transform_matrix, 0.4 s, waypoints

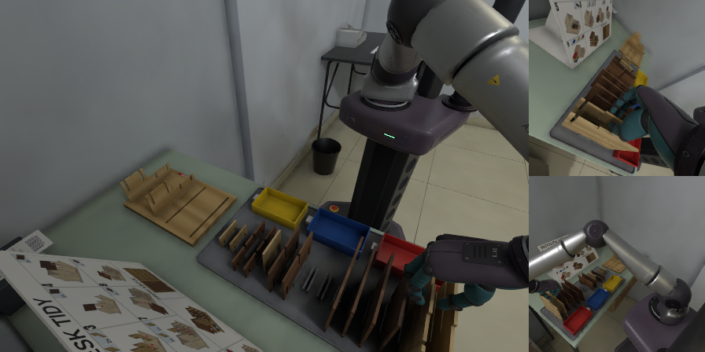R 471 368 144, 0 0 -100, 34 -94 0, 14, tips 14 32 124, 24 62 125, 6 61 125, -10 40 66, -21 39 60. Base. Camera 767 361 558, -44 -61 -66, -79 61 -5
matrix: 0.939 0.345 -0.002 0.471 0.345 -0.939 0.001 0.368 -0.001 -0.001 -1.000 0.144; gripper: 0.014; thumb: 0.014 0.032 0.124; index: 0.024 0.062 0.125; middle: 0.006 0.061 0.125; ring: -0.010 0.040 0.066; little: -0.021 0.039 0.060
base: 0.000 0.000 0.000

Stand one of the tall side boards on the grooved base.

matrix: 0.939 0.345 -0.001 0.471 0.345 -0.939 0.002 0.368 -0.001 -0.002 -1.000 0.141; gripper: 0.013; thumb: 0.014 0.034 0.124; index: 0.023 0.060 0.125; middle: 0.005 0.060 0.125; ring: -0.010 0.041 0.066
